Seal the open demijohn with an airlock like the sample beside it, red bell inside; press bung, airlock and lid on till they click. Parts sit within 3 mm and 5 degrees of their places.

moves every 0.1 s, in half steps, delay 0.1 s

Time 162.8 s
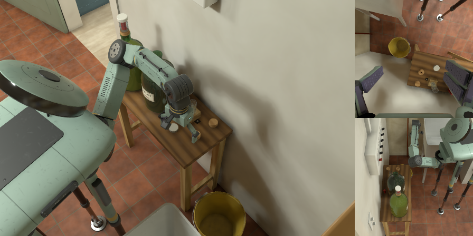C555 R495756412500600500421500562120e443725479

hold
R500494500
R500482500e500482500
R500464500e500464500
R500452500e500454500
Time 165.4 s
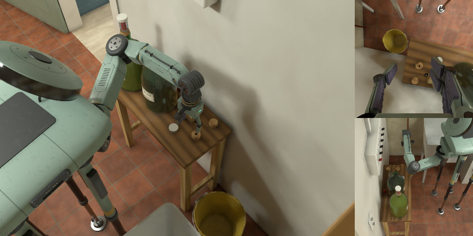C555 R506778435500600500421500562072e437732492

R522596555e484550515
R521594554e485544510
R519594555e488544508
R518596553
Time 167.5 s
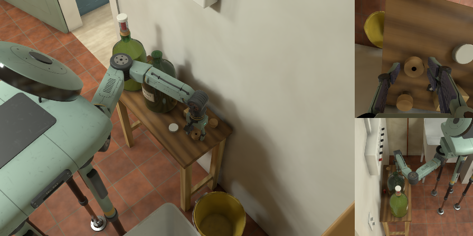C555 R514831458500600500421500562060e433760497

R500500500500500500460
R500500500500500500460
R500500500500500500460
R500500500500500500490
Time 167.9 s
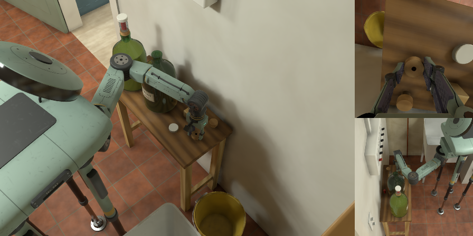C555 R514831458500600500421500562042e433760497

R500500500500500500490
R500500500500500500490
hold
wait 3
R498472504
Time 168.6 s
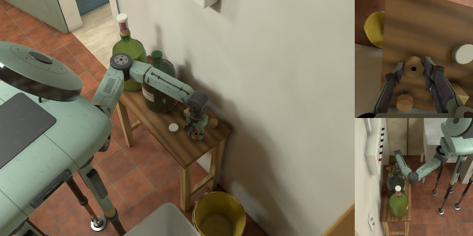C555 R514831458500600500421500562042e433760497

R494442508
R486416520
R478410533e466446504
R471404542
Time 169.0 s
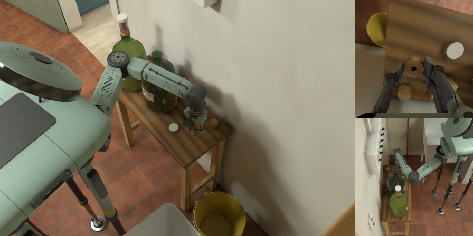C555 R512821460500600500421500562042e430756497

R468404545
R466406543
R465404542e455456497
R467404535500500500500e458454495
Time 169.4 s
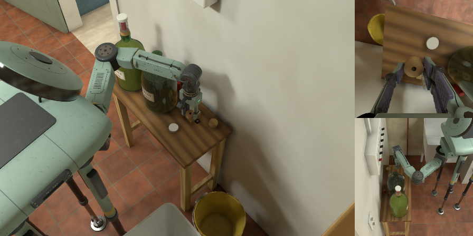C555 R506800469501600500421500562042e420746498

R468398531e464452492
R470398527e469454490
R470398527500502500500e472450487
R468402531e464432478
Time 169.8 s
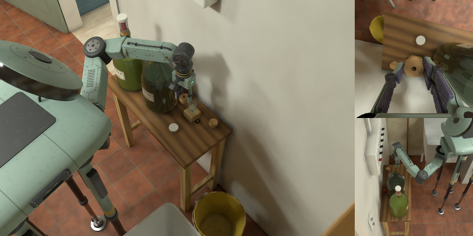C555 R499779475501600500421501562042e412736496

R465404536e462432475
R460412546e463454479
R454420557e463474485
R449432569e465484488
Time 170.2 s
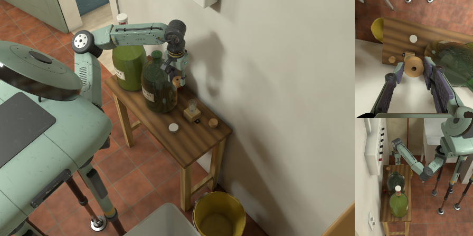C555 R492759483502600500422501563042e405724492

R449440575e469488490
R449450581e472490490
R447456585501498501500e477486489
R450466582e474470480
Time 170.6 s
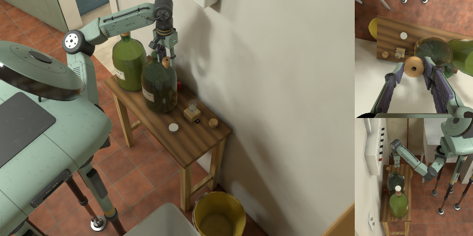C555 R481746498502600499422502563042e398721489

R456476574503498503500e480470480
R465494557e486488491
R478510536501500501500
R489512518
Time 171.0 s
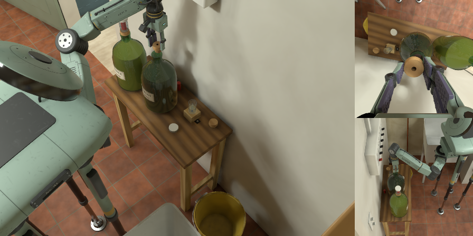C555 R471741513500600500421500562042e393717486

R497506505
hold
hold
R502512493
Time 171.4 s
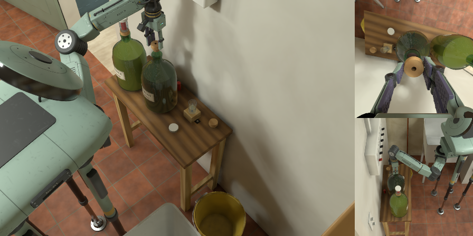C555 R470742515500600500421500562042e393718486

R502524490
R500534492
R500536497
R500534500
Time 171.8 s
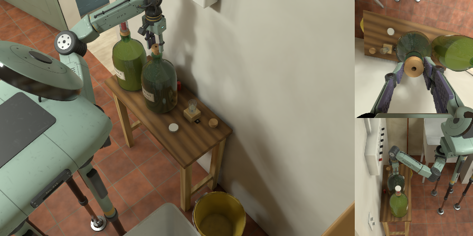C555 R470746514500600500421500562042e391720487

R500528500
R500516500e494502500
R500506500
hold
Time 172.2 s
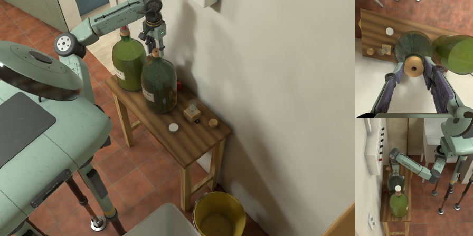C555 R470752514500600500421500562042e390723488

hold
R500504500500500500512
hold
hold
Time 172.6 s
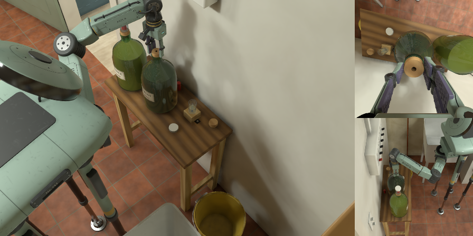C555 R470752514500600500421500562045e390723488

hold
hold
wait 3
R500490500
R500472500
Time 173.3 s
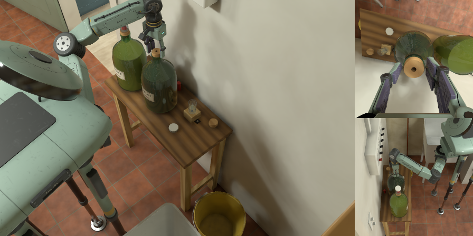C555 R470752514500600500421500562054e390723488

R500468500
R500482500
hold
R500500500
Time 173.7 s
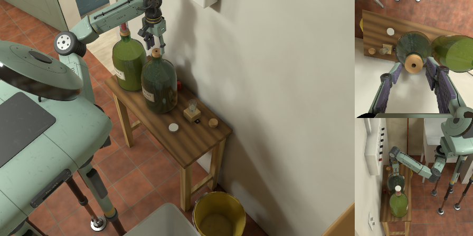C555 R470747514500600500421500562054e391721487

hold
R500500500500500500468
hold
hold
hold
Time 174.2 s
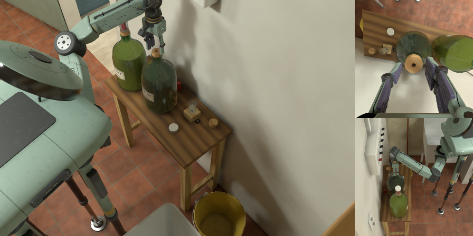C555 R470747514500600500421500562048e391721487

hold
hold
hold
hold
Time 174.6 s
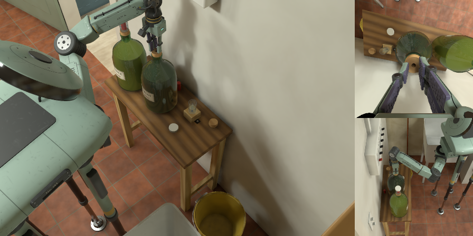C555 R470747514500600500421500562022e391721487

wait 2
R500504500
R500514500
R500522500
R501524501
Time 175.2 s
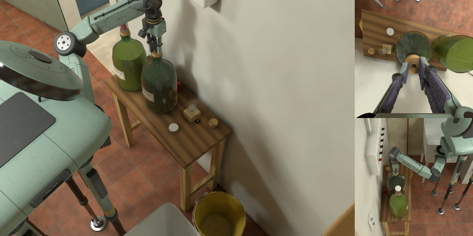C555 R470748514500600501421500562022e391721487

R501530501
hold
R501522501
R501510501
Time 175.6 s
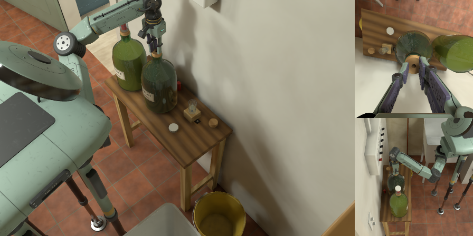C555 R470749514501600501421500562022e390722488

R500504500e500496497
Re499492496
hold
hold
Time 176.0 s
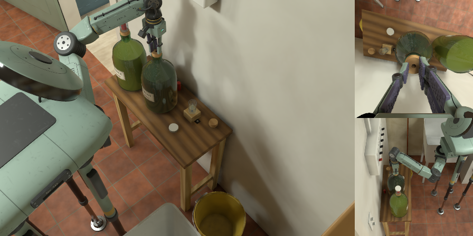C555 R470749514500600500421500562022e390721487

hold
R501488499500500500540
R503472497501504499500
R509460492506510498500
R514458482510518496500
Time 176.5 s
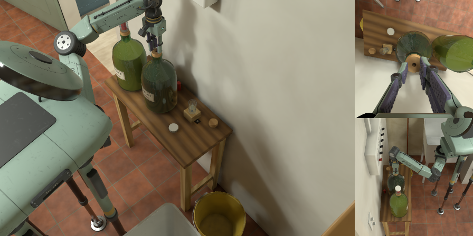C555 R470746513501600501422500562029e391720487

R524458470514522495500
R534460459516526494500
R538466455515526492500e507482493
R535476461512522492500e506486495
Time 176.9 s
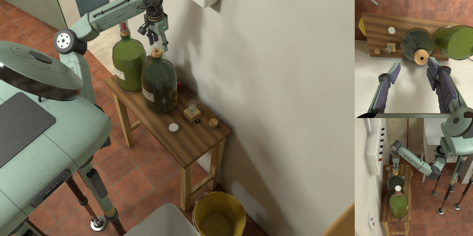C555 R475737508505599510432496573062e393716486

R521488476506512495500
hold
hold
R500500500
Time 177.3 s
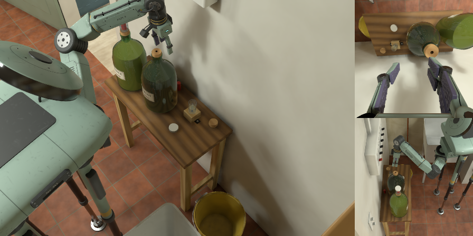C555 R480734502509598515440494579062e394714485

B499500500
B492504500
B480512500
B466520501
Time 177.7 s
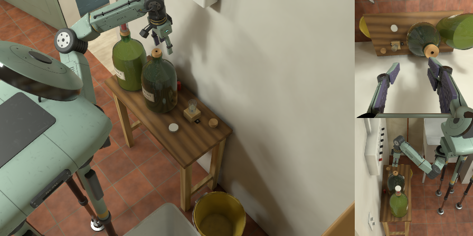C555 R479734502509599514440494579062e393714484

B456526501
B451528501
B453527501
B462522501
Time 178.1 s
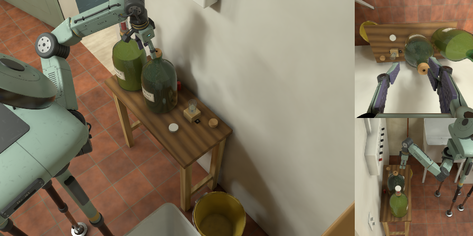C555 R461734495509599514439494579062e375714477

B474516501
B488507500
hold
hold
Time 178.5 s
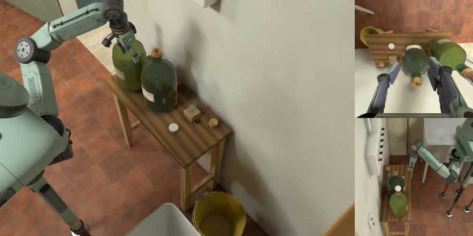C555 R446734490510598514439495579062e361714472

hold
hold
hold
hold
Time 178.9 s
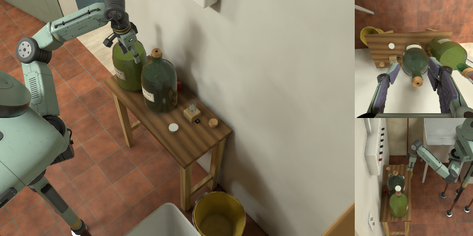C555 R448734490509599514439494579062e362714472

R524520497499500501506
R549542495497500503500
R568562493496500504500
R577572491496500504500
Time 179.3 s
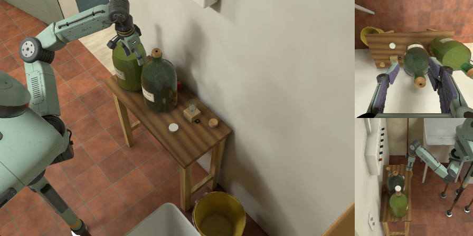C555 R452738490509599513439495579066e366716474

R583574488496502504500e570520519
R583572488496502504500e571520514
R587574487494500502500e579524513
R583572488493500504500e577530512
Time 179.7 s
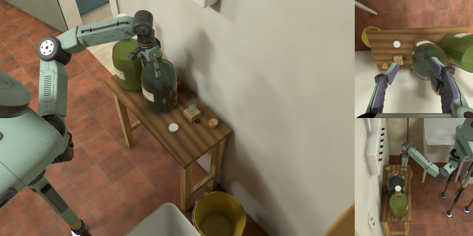C555 R469753488505599509440495580068e380720478

R581576489493500504500e579534508
R580578494494500502500e573538505
R575582498496500501500e569544503
R571584502496500501500e565546501
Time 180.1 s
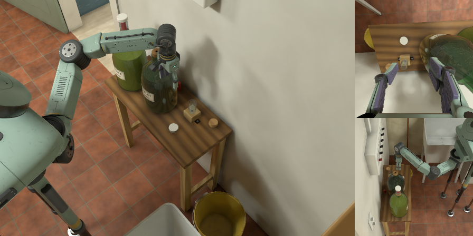C555 R487769486501600504440498580068e397727480

R568592504e562548498
R563592508497500500500e557548495
R557594511e553548493
R552590510499500499500
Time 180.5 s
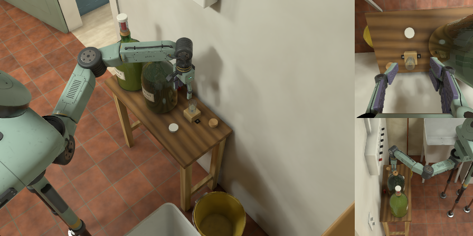C555 R501788486500600501440499580068e412737479

R538582509
R524566509
R510538505
hold
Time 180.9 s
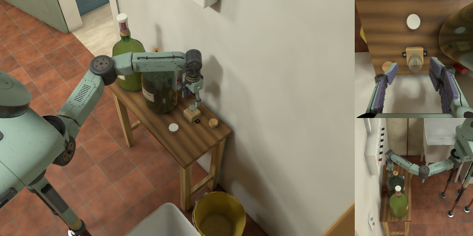C555 R509805488500600500440500580068e420746478

R500498500500500500500
hold
hold
R501526504500500500488
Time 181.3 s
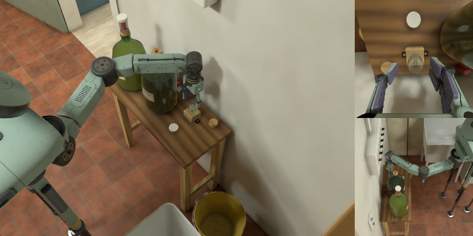C555 R510806488500600500440500580068e420747478

R502550509
R501564507e501528501
R500558503e499522501
R500548500e500518500
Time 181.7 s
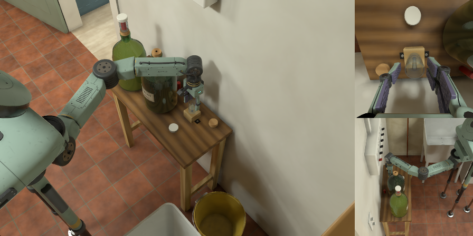C555 R510815490500600500440500580056e420751478

R500536500e498516504
R500518500
hold
hold
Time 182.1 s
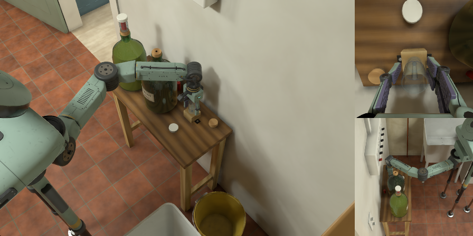C555 R510822490500600500440500580056e421754478

hold
R500500500500500500460
R500500500500500500460
R500500500500500500460
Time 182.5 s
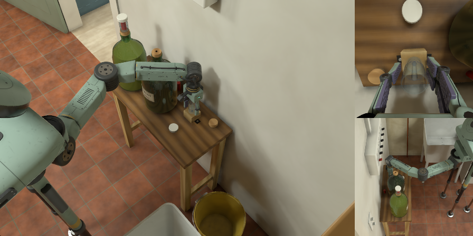C555 R510823489500600500440500580055e420755478

R500500500500500500460
R500500500500500500460
R500500500500500500461
hold
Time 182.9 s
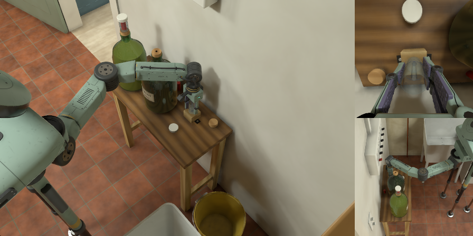C555 R510823490500600500440500580039e420755478

hold
hold
hold
R500472500
R500444500
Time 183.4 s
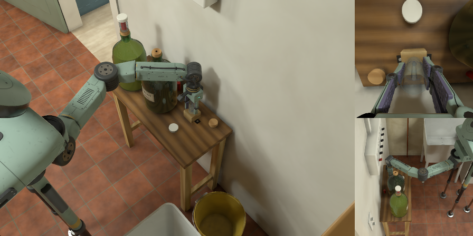C555 R510823490500600500440500580038e420755478

R499432501
R496438501500502500500
R490436504500510500500e490462501
R483426507500516500500
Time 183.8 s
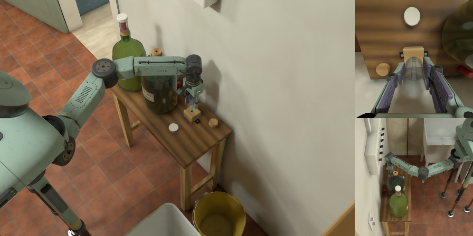C555 R509811490500600500441500581038e420750478

R475414508501520499500
R471400507503524497500
R473394503502524496500e469448501
R476394500502524496500e473446497
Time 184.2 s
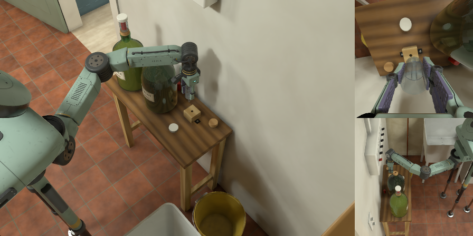C555 R505793491502600501453499588038e414741479

R476394497502524496500e476448494
R476392494500524494500e478450493
R475394496500522494500e478458493
R473394500500522494500e478456490
